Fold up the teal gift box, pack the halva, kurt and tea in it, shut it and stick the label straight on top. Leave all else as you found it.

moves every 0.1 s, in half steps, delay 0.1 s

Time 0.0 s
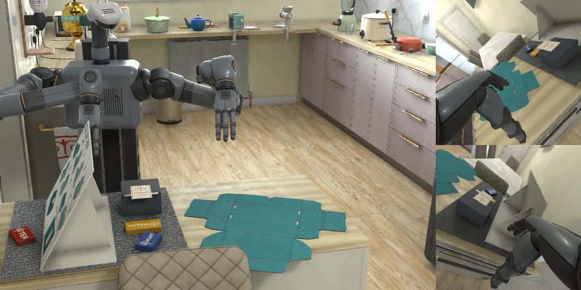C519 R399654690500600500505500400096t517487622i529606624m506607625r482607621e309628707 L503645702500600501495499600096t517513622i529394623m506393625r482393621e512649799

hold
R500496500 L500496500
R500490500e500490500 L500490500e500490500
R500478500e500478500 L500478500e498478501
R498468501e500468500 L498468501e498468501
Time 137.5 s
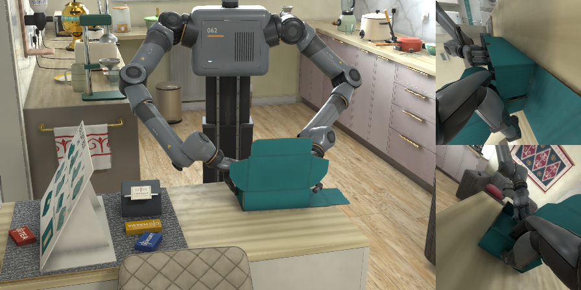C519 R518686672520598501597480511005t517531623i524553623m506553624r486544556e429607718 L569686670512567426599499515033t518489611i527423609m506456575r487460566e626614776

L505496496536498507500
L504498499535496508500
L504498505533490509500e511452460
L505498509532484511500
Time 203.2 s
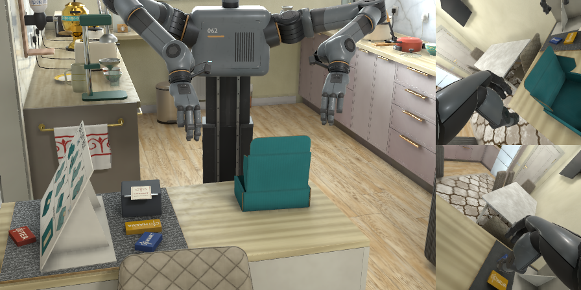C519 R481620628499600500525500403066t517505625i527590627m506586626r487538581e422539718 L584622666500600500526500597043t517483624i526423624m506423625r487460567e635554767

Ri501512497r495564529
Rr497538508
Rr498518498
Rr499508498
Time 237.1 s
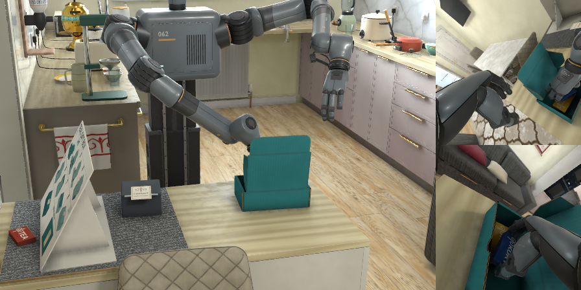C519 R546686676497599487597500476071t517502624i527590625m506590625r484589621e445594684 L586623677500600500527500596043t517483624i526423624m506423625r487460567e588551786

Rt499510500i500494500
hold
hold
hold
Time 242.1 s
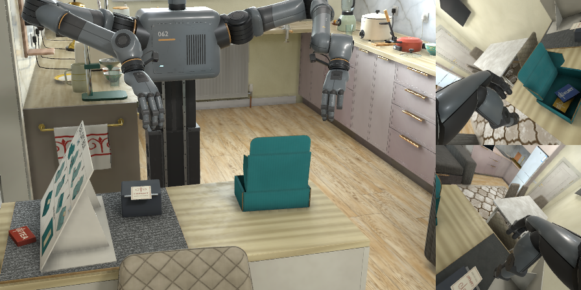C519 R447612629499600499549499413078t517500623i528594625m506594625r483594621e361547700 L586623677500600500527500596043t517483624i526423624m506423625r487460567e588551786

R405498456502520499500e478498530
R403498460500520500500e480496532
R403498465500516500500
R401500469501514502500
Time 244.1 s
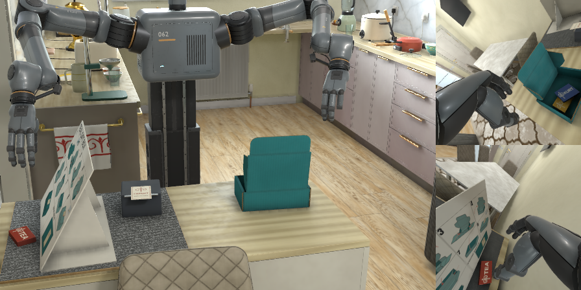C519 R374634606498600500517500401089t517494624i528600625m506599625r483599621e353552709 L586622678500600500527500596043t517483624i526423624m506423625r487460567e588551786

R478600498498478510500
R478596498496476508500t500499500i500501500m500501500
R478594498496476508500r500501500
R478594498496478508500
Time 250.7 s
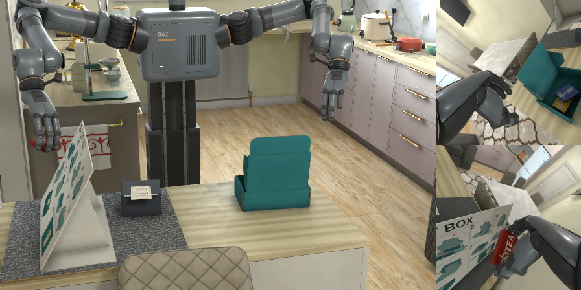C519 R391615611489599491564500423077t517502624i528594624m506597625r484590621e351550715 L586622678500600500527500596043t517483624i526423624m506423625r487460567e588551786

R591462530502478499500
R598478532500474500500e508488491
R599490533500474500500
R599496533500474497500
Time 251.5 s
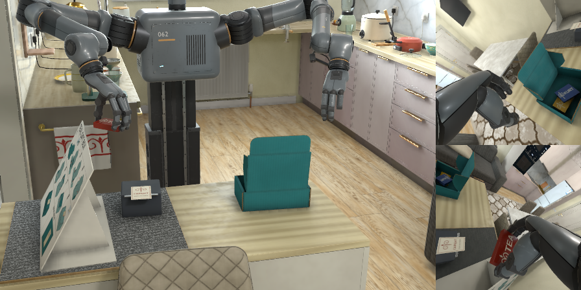C519 R432611625493599488587501450077t517502624i528594624m506597625r484590621e356548706 L586622677500600500527500596043t517483624i526423624m506423625r487460567e588551786

R593500548500486497500
R591500552500488500500t502510500i500493501e523496471
R589500557500490500500e526492471
R589500559500492500500e527494470
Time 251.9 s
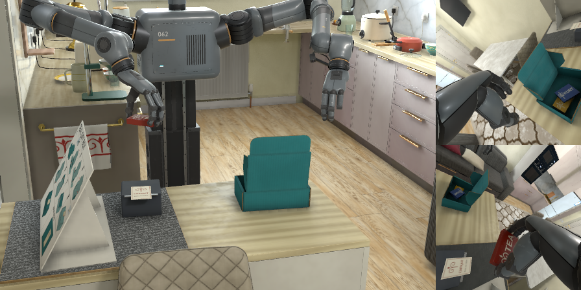C519 R453612636494599488591500459077t517502624i528594624m506597625r484590621e361547700 L586622677500600500527500596043t517483624i526423624m506423625r487460567e588551786

R587500561500494500500e530498468
R586502559499496498500e535500464
R586502559499494498500e543500460
R586500559502494499500
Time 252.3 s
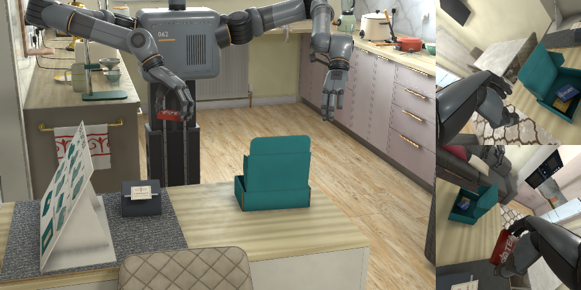C519 R473612649494599487593500463077t518502624i528594624m506597625r484590621e369547692 L586622677500600500527500596043t517483624i526423624m506423625r487460567e588551786

R586500559502494499500
R587502561500494500500
R587502561499494498500e571502461
R588500558499494498500e576500464
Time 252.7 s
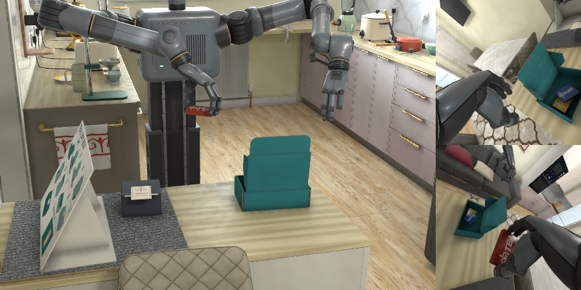C519 R492612662495599487594500467077t518502624i528594624m506597625r484590621e383548682 L586623677500600500527500596043t517483624i526423624m506423625r487460567e588551786

R586500559500494500500e579502467
R586500559500494500500t500509501e585502472
R586502559499494498500e588504478
R588504558499494498500e590504484
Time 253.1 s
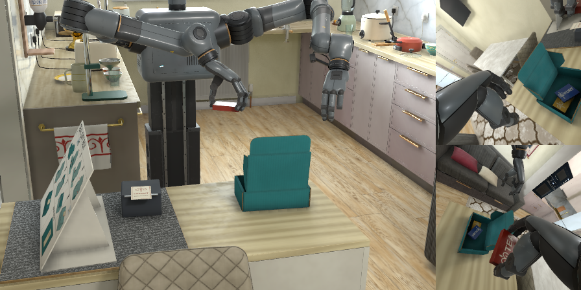C519 R515613677496599487596500472077t517502624i528594625m506597625r484590621e403548676 L586623677500600500527500596043t517483624i526423624m506423625r487460567e588551786

R587512553502494499500e595510490
R585530542502494499500e593522494
R581548530499496498500
R570568513499498498500
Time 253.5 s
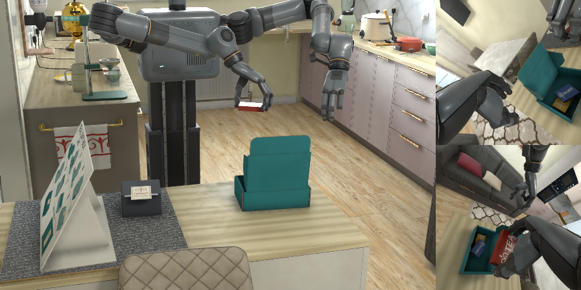C519 R533621685496599487597501475077t517502624i528594625m506597625r484590621e424552675 L586622678500600500527500596043t517483624i526423624m506423625r487460567e588551786

R559584496
R550592485
R542588482500498497500e542556507
R523554487
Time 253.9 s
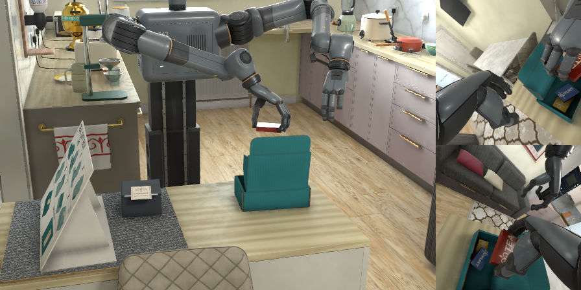C519 R543638683496599487597501476077t517502624i528594625m506597625r484590621e437565676 L586623677500600500527500596043t517483624i526423624m506423625r487460567e588551786

hold
R496500498
hold
hold
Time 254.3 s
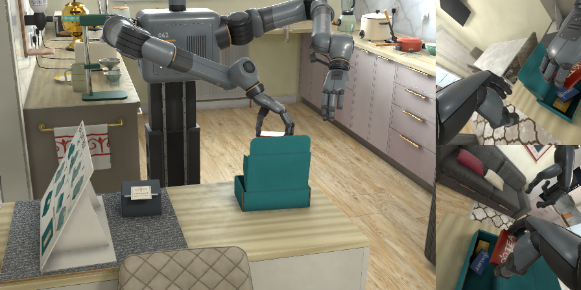C519 R544640682497599487597500476077t517502624i528594625m506597625r484590621e437566676 L586622678500600500527500596043t517483624i526423624m506423625r487460567e588551786

hold
R502502499
hold
R499500498
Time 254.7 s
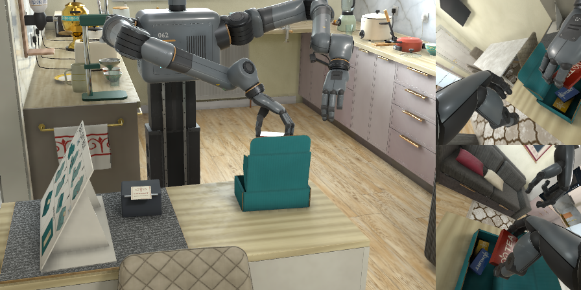C519 R544641682497599487597500476077t517502624i528594625m506597625r484590621e437567676 L586623677500600500527500596043t517483624i526423624m506423625r487460567e588551786

R499498498
hold
hold
R502532493
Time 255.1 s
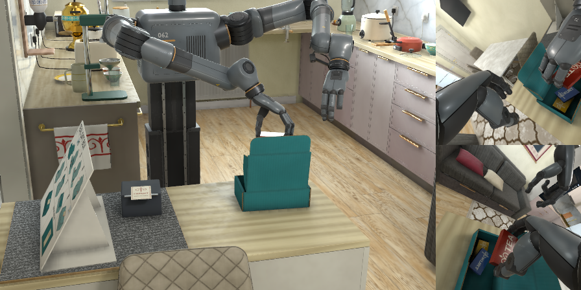C519 R544640682497599487597500476077t517502624i528594625m506597625r484590621e437567676 L586622677500600500527500596043t517483624i526423624m506423625r487460567e588551786

R504566486
R506580485
R507576484
R506570488e512546511
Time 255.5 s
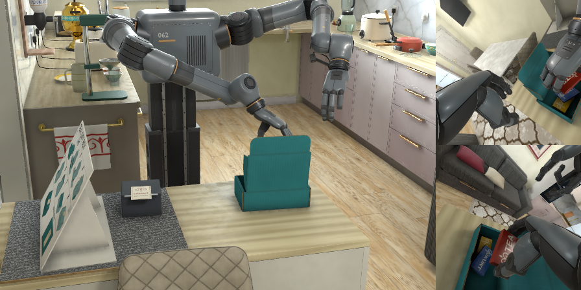C519 R545657678496599487597500476077t517502624i528594625m506597625r484590621e440578677 L586623677500600500527500596043t517483624i526423624m506423625r487460567e588551786

R502564493e512538511
R500556497
R502550499
R500546497
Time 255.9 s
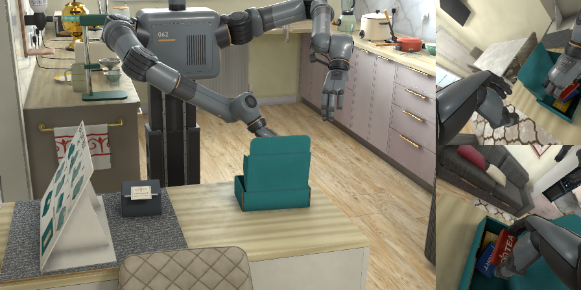C519 R546670677496599487597500476077t517502624i528594625m506597625r484590621e442586680 L586623678500600500527500596043t517483624i526423624m506423625r487460567e588551786

R500546500
R498546501
R500544503
R498526501
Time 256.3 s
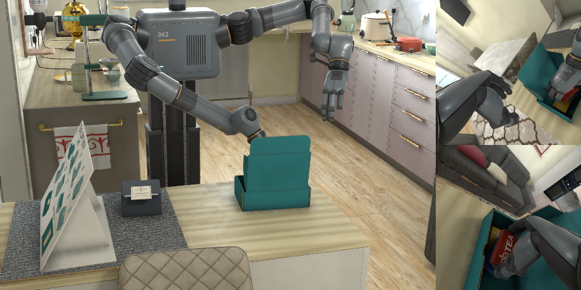C519 R546681677496599487597500476077t517502624i528594625m506597625r484590621e443594683 L586623677500600500527500596043t517483624i526423624m506423625r487460567e588551786

hold
R500498500
hold
R500500500
hold
R500496500t500505500i500497500m500498500
R500490500t500499500i500499500m500499500
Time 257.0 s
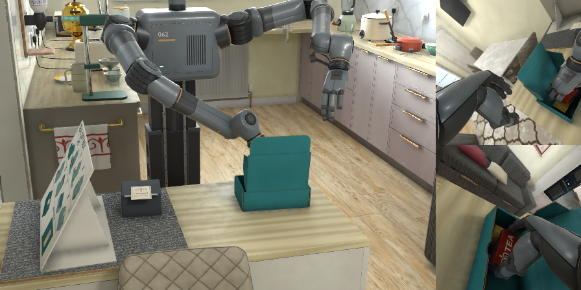C519 R546681677497599487597500476078t517502624i528594624m506597625r484590621e443594683 L586623677500600500527500596043t517483624i526423624m506423625r487460567e588551786

R499480498i500501500m500501500r500501500e499480493
R499466498t500499500i500502500m500502500r500502500e498470488
R498454501t500499500i500503500m500503500r500503500e494466487
R498450501t500497500i500503500m500504500r500504500e494466487
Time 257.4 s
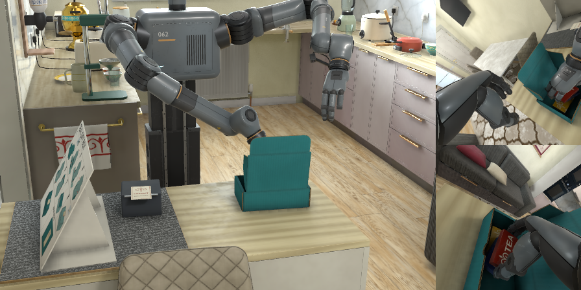C519 R546674677497599487597500476081t517500624i528596624m506599625r483591621e442589681 L586623677500600500527500596043t517483624i526423624m506423625r487460567e588551786

R500452500t500496500i500504500m500502500r499507500e494468489
R499454498t500496500i500502500m500499500r499507500e497464490
R500464500e497472493
R500484500
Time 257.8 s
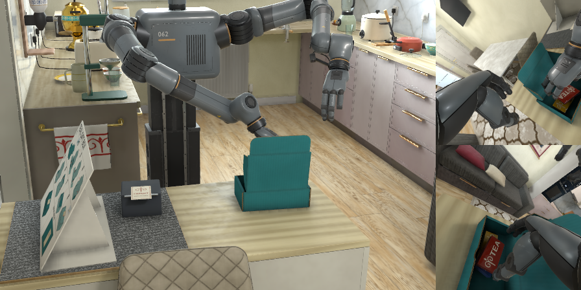C519 R546664677497599487597500476088t517495624i528599624m506600625r483599621e441582679 L586623678500600500527500596043t517483624i526423624m506423625r487460567e588551786

R500496500
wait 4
R498500501
hold
hold
hold
Lt500501500i500498501
Lt500507501i501491502m500495501r500501505
Lt500518501i502483502m500485502r500499524
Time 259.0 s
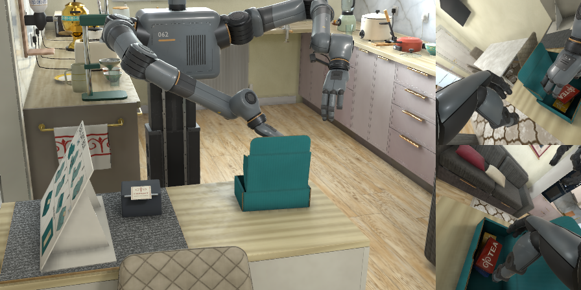C519 R546664677497599487597500476088t517495624i528599624m506599625r483599621e441582679 L586622678500600500527500596047t517485624i527420626m506422625r487460568e588551786

Lt500525499i502476499m500476501r499473549
Lt500523497m500476499r495439548
Li501488497m500484498r495440530
Lm500492498r496457506
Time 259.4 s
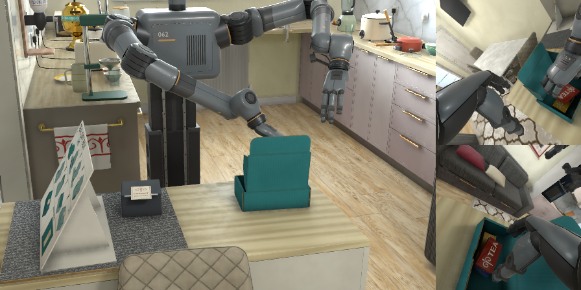C519 R546664677497599487597500476088t517495624i528599624m506599625r483599621e441582679 L586622678500600500527500596096t516511623i529397624m506396625r484411623e588551786

Lr499484498
Lr499492498
R498476504t500505500i499493500m500495500r500495500 L497512497505496506500t500495501i499505501m500505500r500503499
R493434511500502500500t500511500i499487500m500489500r501489500 L494536489512490518500t500490502i499510501m500510500
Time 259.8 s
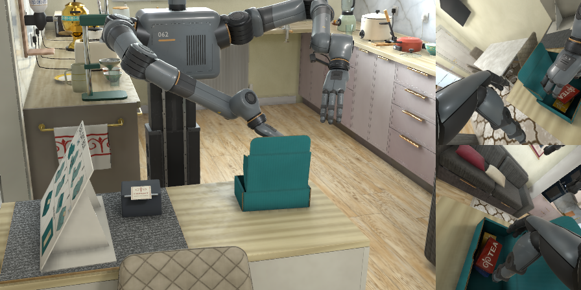C519 R546663677497599487597500476088t517495624i528599624m506599625r483599621e440581678 L586623677499600501526500596096t516513622i529394624m506393624r482395621e588551785

R488412510499510498500t500511500i499487500m500488500r501488500 L490554485517484525500t500488503i500506502m500505500r501506500
R487420506499522496500t500510500i499487500m500488500r501488500e481460489 L491560482519482526500t500498501i500501500r500502500
R488438502501530494500t500510500i499487500m500488500r501488500e485472494 L491560482519482526500t500499500i500502500m500503500r500504500
R492452496499534493500t500511500i499488500m500488500r501488500e497486497 L490558485520484528500i500502499r500503500
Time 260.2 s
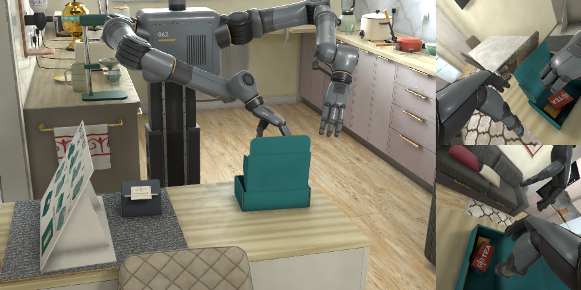C519 R543645679498599487592497462057t517509624i527580625m506583625r484583621e436572676 L583636674477596514514489598086t516504624i528403626m506400624r483401621e590557775

R492466496498536494500t500510500i499490500m500488500r501488500 L490560485520484528500i500499498e501532450
R493470495498536494500t500509500i500496500m500495500r500495500 L490560485519482526500t500499499
R493472495499536493500t500504500i500500501m500498500r500495500 L492566483517482525500i500497498
R492476496499536493500t500508498i500494499m500496499 L492582486519484526500t500494501i500499500m500502500
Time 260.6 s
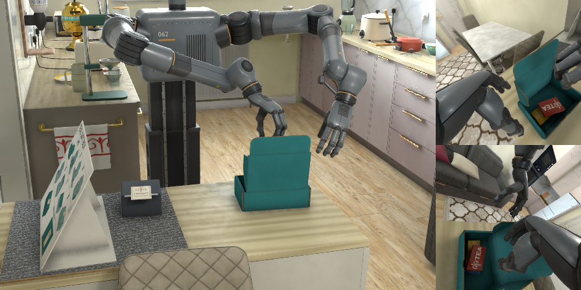C519 R541638678500599486578492438037t517520624i526572625m506573625r485573621e437572676 L580650671456587524505476597083t517503623i528403625m506403624r483403621e590566763

R493476495498534494500t500501500i500498500m500497500 L493592488514486520500t500501500i500501500m500500501
R493476495498534494500t500504499i500496499 L495602494506492511500t500501500m500499500
R492474496499534493500t501514497i499493498m500496499 L499582498501496504500m500499500
R492474496499536493500t500501500i500502500m500501500 L500538500
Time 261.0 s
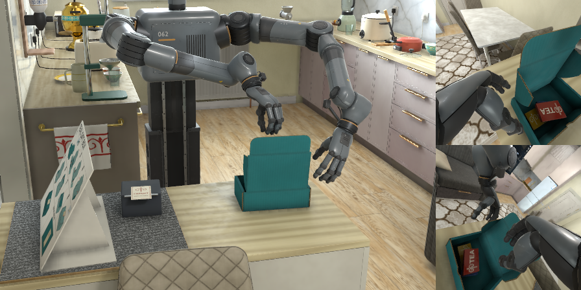C519 R540632677502599485558487420026t517526623i525567624m506570625r485571621e439572677 L579669669445579526502470595083t516503624i528404625m506403625r483403621e588579754

R492474496498536494500m500501500e522494508 L500506503
R492476493498534494500e525492508
R496474488498534494500 L501498502502500499500
R496474483498534494500
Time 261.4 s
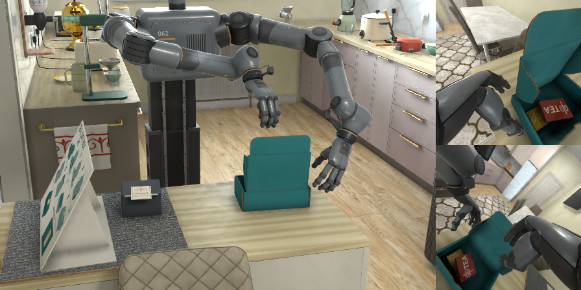C519 R538627675502599484533484407030t517524623i526571624m506571624r485571621e443571678 L579670670445579526501470595083t516503624i528404625m506403625r483403621e587580754

R501476460495530494500 L500500497
R510480436493524495500
R516490418493514495500t500499500e508490504
R518504411492504496500
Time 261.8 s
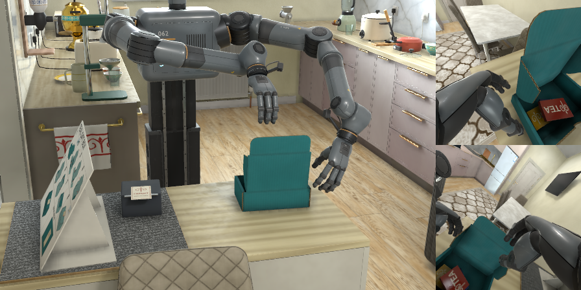C519 R540622665503598480516480403031t517524623i526571624m506571624r485571621e446571680 L579670669445579526501469595083t516503624i528404625m506403625r483403621e587580754

R513508430
R506504467497500500500
hold
R500500503
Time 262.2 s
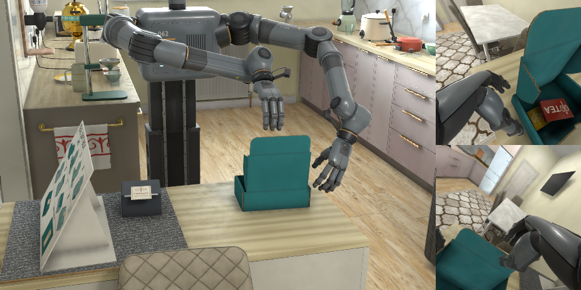C519 R542623653504597477515477404031t517523623i526571624m506571624r485571621e446571680 L579670669445579526501469595083t516503624i528404625m506403625r483403621e587580754

hold
hold
L499500498
R497500497 L496500495 B500500502
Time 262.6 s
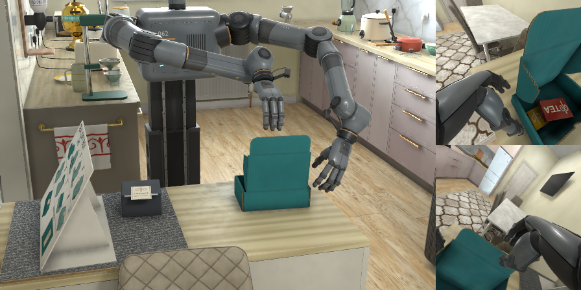C519 R542623653504597477515477404031t517523623i526571624m506571624r485571621e446571680 L579670669445579526501469595083t516503624i528404625m506403625r483403621e587580754

R495500494 L497500493500502500500 B499500505
R494500492500502500500 L495500491 B498500509
R492500491 L493498488500502500500 B497500513
R490498488500504500500 L491498482 B496500515
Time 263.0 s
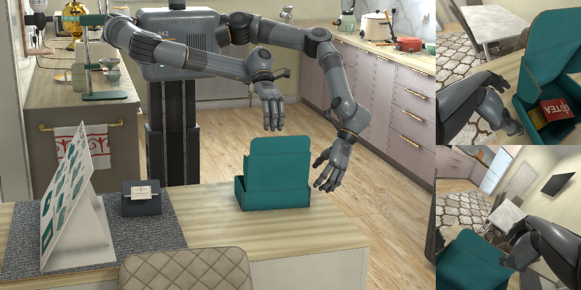C519 R543624653504597477516477404031t517523623i526571624m506571624r485571621e447571680 L580670670445579526500469595083t516503624i528404625m506403625r483403621e587581756

R485498481500504500500 L488500476498504501500 B495500517
R477500475500506500500 L482500471500506500500 B495500519
R475500472500506500500 L477500465500506500500e487506464 B495500521
R472500469500506500500e481494489 L475498459500508500500e483508460 B495500521
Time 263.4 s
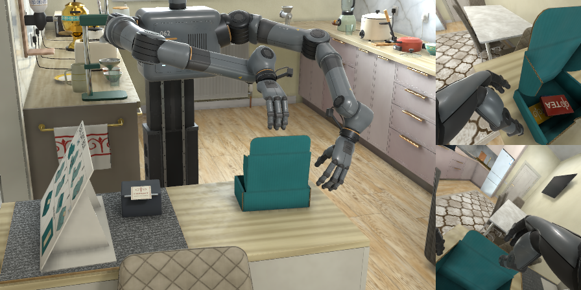C519 R546623655505597477518477404031t517523623i526571624m506571624r485571621e449572680 L582670673444579524499470595083t516503624i528404625m506403625r483403621e585583759

R469500468500508500500 L472498456500508500500e480510457 B495500522
R468498467500508500500 L472498456499508498500 B495500522
R468500467500508500500 L472502456499508498500 B495500521
R468498467500508500500 L472500456500508500500 B495500519
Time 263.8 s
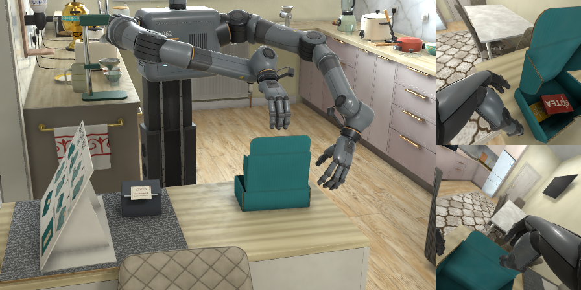C519 R547623656505597477518477405031t517523623i526571624m506571624r485571621e450571678 L583670674444580524498470595083t516503624i528404625m506403625r483403621e582585759

R466500468500508500500 L470500457500508500500 B495500517
R468500470500508500500 L471500461500506500500 B496500516
R471500474498508501500 L474500464500506500500 B497500513
R475500479498506501500e484494493 L478500469500506500500 B497500510
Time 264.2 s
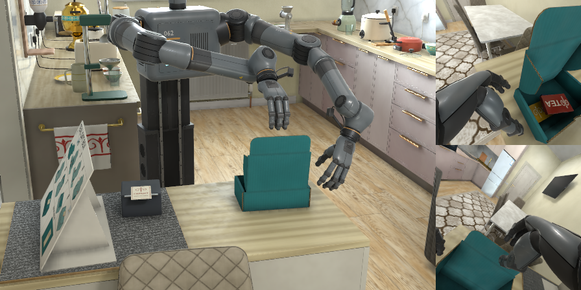C519 R546623655504597477517476404031t517523623i526571624m506571624r485571621e450571677 L582670673444579525499470595083t516503624i528404625m506403625r483403621e577588758

R479502481500504500500e484492493 L481500477500504500500 B498500507
R483498485500504500500 L485498481499504498500
R485498491 L487498484
R487502493500502500500 L488502489500502500500
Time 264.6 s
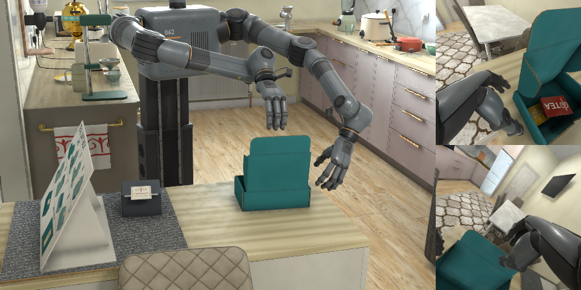C519 R543623654504597476516476404031t517523623i526571624m506571624r485571621e448570676 L580670671445580525500470595083t516503624i528404625m506403625r483403621e573589755

R489500493 L492500491500502500500
hold
R501500502
hold
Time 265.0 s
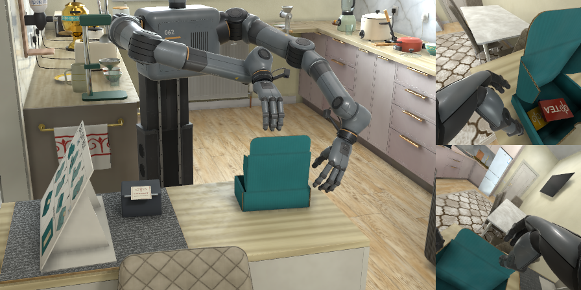C519 R542624653504597476515476404031t517523623i526571624m506571624r485571621e447570676 L579670669445580526501470595083t516503624i528404625m506403625r483403621e572589754

hold
hold
R499504498r500499500 L497502500
R499520496t500504500i500496500m500495500r500495500 L483510498
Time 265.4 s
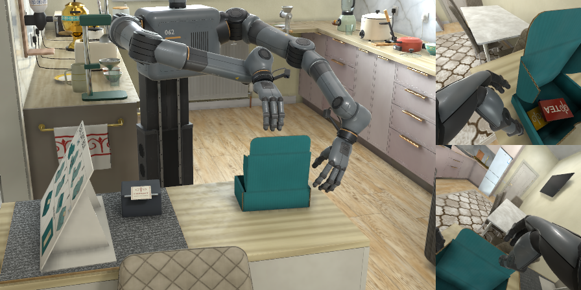C519 R542624653504597476515476404031t517523623i526571624m506571624r485571621e447570676 L579670669445580526501470595083t516503624i528404625m506403625r483403621e572589754

R499538496497500500500 L469520499
R498546494t500504500i500496500m500495500r500495500 L464524500
R499546493497502500500t500503500i500496500m500495500r500495500 L468524502
R499528496t500503500i500496500m500495500r500495500 L477522506
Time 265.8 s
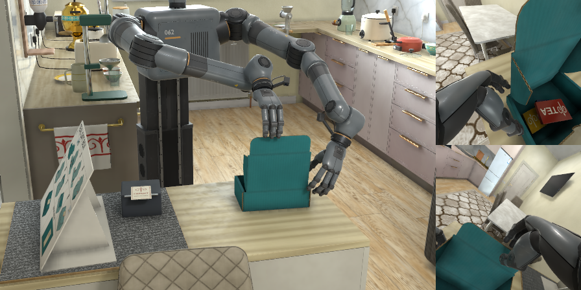C519 R542632651504597475515475404023t517527623i525567624m506566625r486565621e448575676 L572674669445580526501470595083t516503624i528404625m506403625r483403621e573591755

R500508500t500503500i500496500m500495500r500495500 L485520507
Rt500503500i500496500m500495500r500495500 L492520506
Rt500504500i500496500m500495500r500495500 L495520504
Rt500504500i500496500m500495500r500495500 L500514503
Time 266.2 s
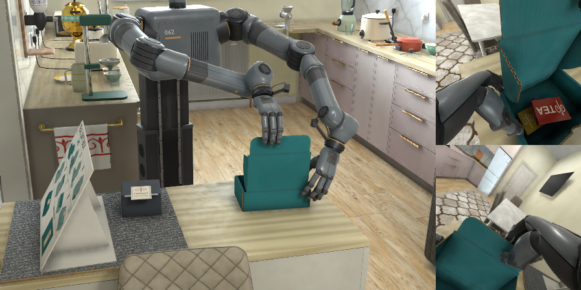C519 R542634651504597474515474405014t517530623i525562624m506559625r486559621e448576677 L569679670445580526501470595083t516503624i528404625m506403625r483403621e573593756

Rt500504500i500496500m500495500r501494500
Rt500504500i500496500m500495500r501494500
Rt500504500i500496500m500495500
R500500500t499500500i500495500r500499499
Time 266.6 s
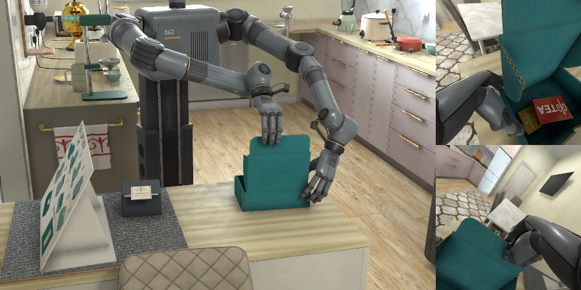C519 R542634651504597474515474405004t517534624i524557625m506553625r487553622e448576677 L570680670445579526501470595084t518504623i528404625m506403625r483403621e572593755

Rt500499500i500495500 Lt499498500
R500502500499500498500t501507498i500497499m500497499r500498499 Lt498498500
R498502507485500497500t503523491i499490495m500494496r500497499
R497504515471500495500t505536483i499484491m500490494r500496498e512500506 Lt498498501
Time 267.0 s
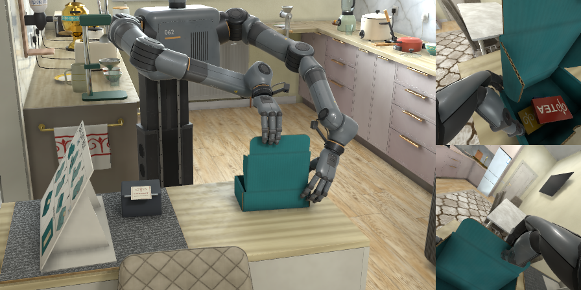C519 R542634651504596472514472405001t517535623i524552624m506552625r487553621e448577677 L570680670445579526501470595084t518504623i528404625m506403625r483403621e572593755

R498504520465500495500t505538480i499482490m500488493r501493497
R497504518464500493500
R497508515464500493500t506535481m500487493 Lt498498500
R497510513464500493500
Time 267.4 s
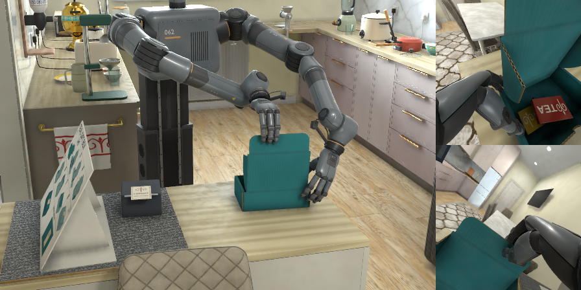C519 R541635655508583446513445418000t516538622i524552624m506552625r487554621e452578679 L570680671445579526501470595083t517503624i528404625m506403625r483403621e572593755

R498516510464500493500i498481490
R499522506464502493500e534526524 Lt498498500
R500532500464502493500e531530526 Lt498498500
R502540493464500493500e532540530
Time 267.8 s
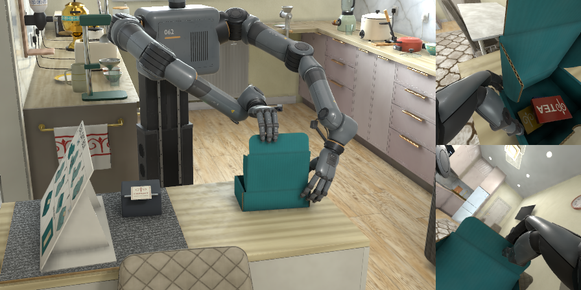C519 R541636656512564424510424436000t517539622i524553624m506553625r487554622e458583683 L570679671445580526501470595082t517502624i528404625m506403625r483403621e572593755

R503550487467500494500t506533482i498480489m500485491r501491496e528550534
R504550486472500494500e516558533
R504534492485500497500e508544522
Ri499482491m500486493r500494498 Lt498498500
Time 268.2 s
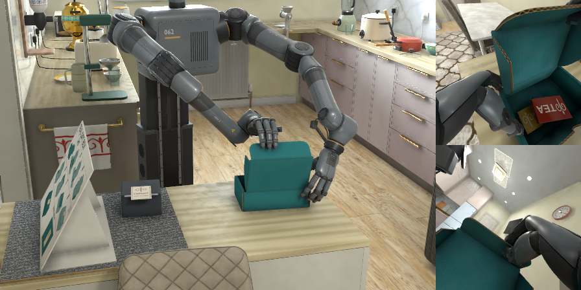C519 R541643654514547413507412453000t516539622i524551623m506552624r487552620e462592689 L570680671445579526501470595083t517504623i528404625m506403625r483403621e572593755

hold
R502508499
R501508502504500499500t504527488i499486494m500490495r500496498
R497510518517500502500t501510497i500495498m500496498r500499499 Lt499498501
